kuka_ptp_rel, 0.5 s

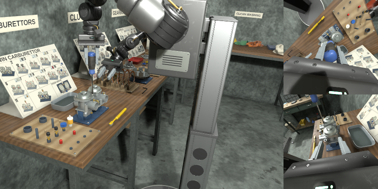R joints 62 59 -98 120 -12 8 -126, 417 -129 1008, 13 90 -42, 99 -15 0, 48. L joints 124 2 -117 117 -55 22 -38, 409 44 1134, -2 4 -100, 87 49 0, 33. Torso joints 851. Base. Camera -19 987 1428, 18 -90 -40, -97 -23 6

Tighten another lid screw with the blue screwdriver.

R: PTP_REL {A1 -0.12, A2 -0.08, A3 -0.05, A4 -0.14, A5 0.08, A6 0.02, A7 -0.13}
L: PTP_REL {A1 3.14, A2 -1.65, A3 -4.17, A4 1.28, A5 5.36, A6 -2.14, A7 -61.38}
L: GRIP(0.1)
SET_torso({t1 1.2})
